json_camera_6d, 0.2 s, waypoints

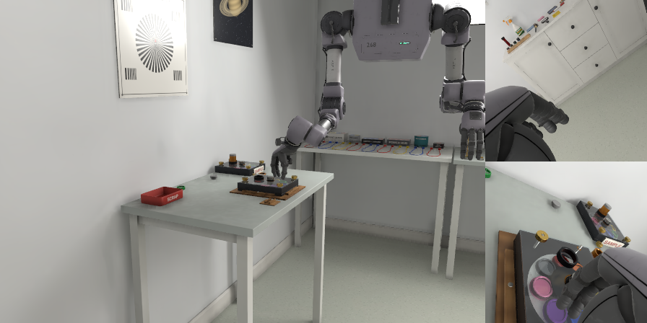R 146 52 1569, -1 98 20, -42 -18 89, 33, tips 15 23 124, 23 71 125, 5 71 125, -11 40 66, -27 37 59. L 725 -28 1300, 0 98 18, 43 -17 89, 96, tips 15 12 123, 26 -105 124, 5 -107 125, -16 -106 122, -40 -102 103. Base. Camera 434, 0 -98 -19
{"right": {"position": [0.146, 0.052, 1.569], "rotation": [-0.908, 0.078, -0.411, -0.418, -0.184, 0.889], "gripper": 0.033, "thumb": [0.015, 0.023, 0.124], "index": [0.023, 0.071, 0.125], "middle": [0.005, 0.071, 0.125], "ring": [-0.011, 0.040, 0.066], "little": [-0.027, 0.037, 0.059]}, "left": {"position": [0.725, -0.028, 1.300], "rotation": [-0.903, -0.075, 0.422, 0.429, -0.169, 0.888], "gripper": 0.096, "thumb": [0.015, 0.012, 0.123], "index": [0.026, -0.105, 0.124], "middle": [0.005, -0.107, 0.125], "ring": [-0.016, -0.106, 0.122], "little": [-0.040, -0.102, 0.103]}, "base": [0.000, 0.000, 0.000]}

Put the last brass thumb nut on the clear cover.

{"right": {"position": [0.145, 0.052, 1.572], "rotation": [-0.909, 0.077, -0.410, -0.417, -0.187, 0.890], "gripper": 0.033, "thumb": [0.015, 0.022, 0.125], "index": [0.023, 0.071, 0.125], "middle": [0.005, 0.071, 0.125], "ring": [-0.011, 0.040, 0.066], "little": [-0.027, 0.037, 0.059]}, "left": {"position": [0.724, -0.028, 1.303], "rotation": [-0.904, -0.077, 0.422, 0.429, -0.170, 0.887], "gripper": 0.096, "thumb": [0.015, 0.012, 0.123], "index": [0.026, -0.105, 0.124], "middle": [0.005, -0.107, 0.125], "ring": [-0.016, -0.106, 0.122], "little": [-0.040, -0.102, 0.103]}, "base": [-0.027, -0.022, 0.018]}
